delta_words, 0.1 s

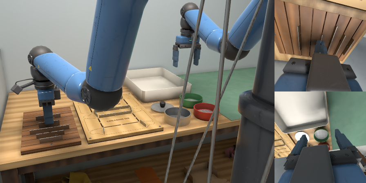R 223 294 1156, 0 100 0, 95 0 33, 94. L -303 419 821, 0 100 0, 35 0 -94, 1. Base. Camera 446, 0 35 94, 100 -1 0

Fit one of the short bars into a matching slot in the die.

R right 0 L right 1 up 16 tipaway 0 close 1 B500500500
